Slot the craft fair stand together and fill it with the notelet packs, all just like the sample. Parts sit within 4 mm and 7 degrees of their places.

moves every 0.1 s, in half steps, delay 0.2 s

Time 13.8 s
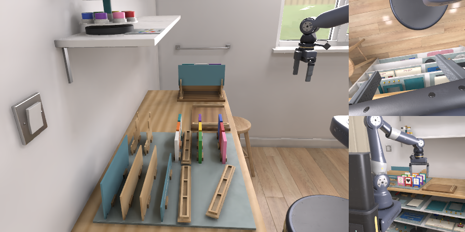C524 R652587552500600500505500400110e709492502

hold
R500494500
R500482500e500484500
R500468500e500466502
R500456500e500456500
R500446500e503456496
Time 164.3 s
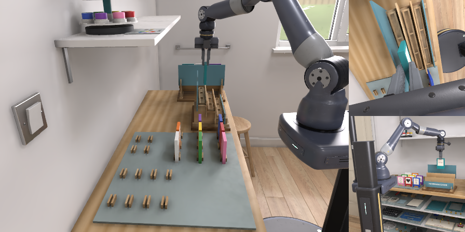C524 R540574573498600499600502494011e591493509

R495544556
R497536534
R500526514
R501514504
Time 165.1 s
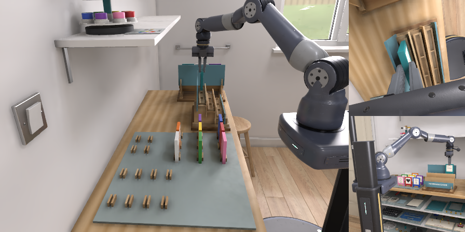C524 R538587591498600499600502493011e586510523

hold
hold
R501498496
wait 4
R500502498
R500506498
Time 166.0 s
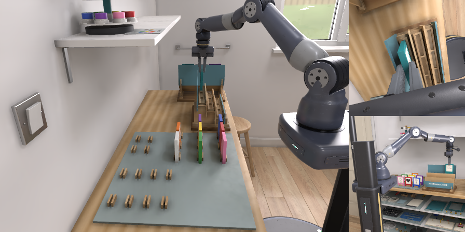C524 R538587590498600499600502493011e586510523

R501506496
R503504496
R502504498
R502506498
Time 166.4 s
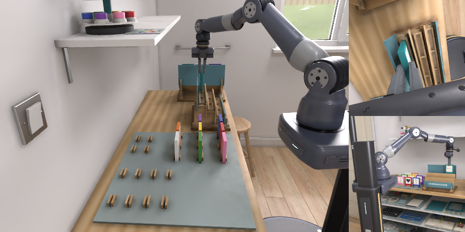C524 R538589590498600499600502493011e586510523

R502508498
R500506498
R500504498
R503502496
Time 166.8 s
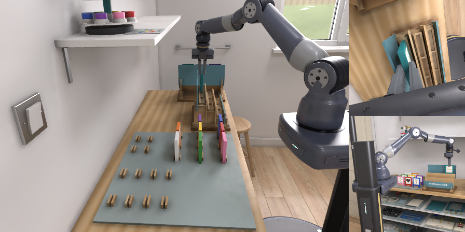C524 R538590590497600499600502493011e586510523

hold
R502500498
hold
hold
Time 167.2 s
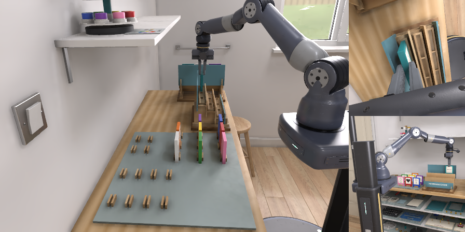C524 R538591590497600499600503493011e586510523

R500500498500500500507
hold
R500500498
hold
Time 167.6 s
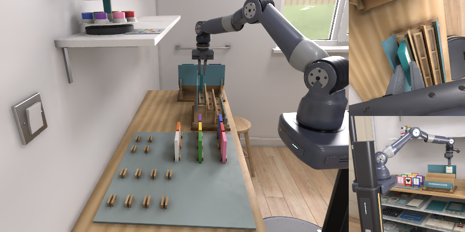C524 R538591590497600499600503493018e586510524

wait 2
R502480498
R503462496
R501456494
R496462485500500500508
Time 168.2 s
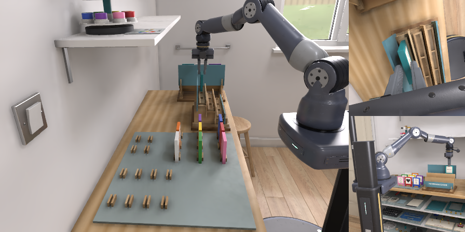C524 R538589590497600499600503493018e586510523

R491470466
R485476443
R478480424
R476484411
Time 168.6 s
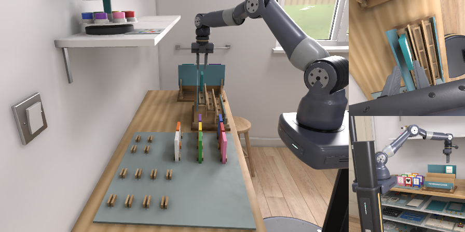C524 R536581585497600499600503493026e587505520

R475490405
R473494405
R473500405
R473504405
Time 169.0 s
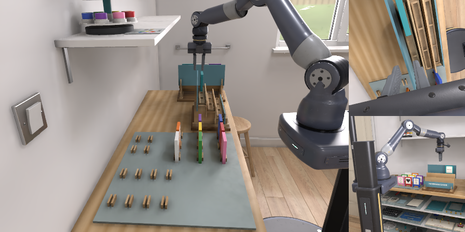C524 R531579566497600499600502493026e587495508

R473506405
R473510405
R474516407500502498500
R475522405
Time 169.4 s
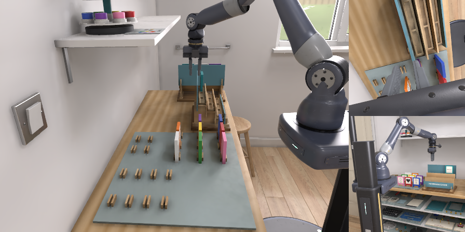C524 R525580545498600500600502493026e586488497

R473530405498500500500
R473534405
R473540405
R475544405
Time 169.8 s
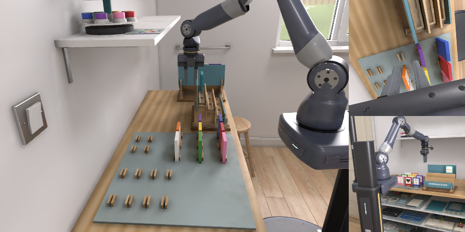C524 R519586524499600499600501493026e584485488

R474550407
R474550407
R473552405500500500500
R472550407
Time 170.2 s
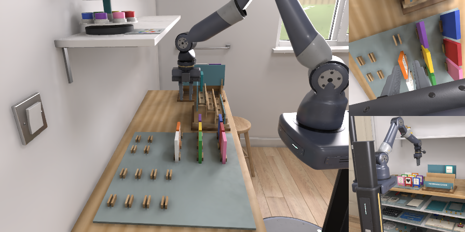C524 R513596503499600499600501493026e578487481

R474548407498500500500
R476544409
R478538422
R482532436500500500500
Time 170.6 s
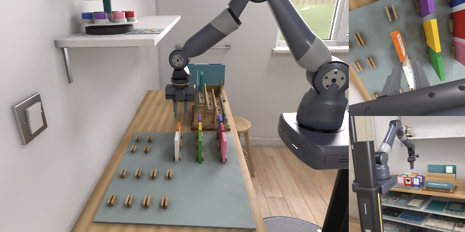C524 R507607483500600499600500493026e570491473

R488522462
R495514481
R501506494
hold
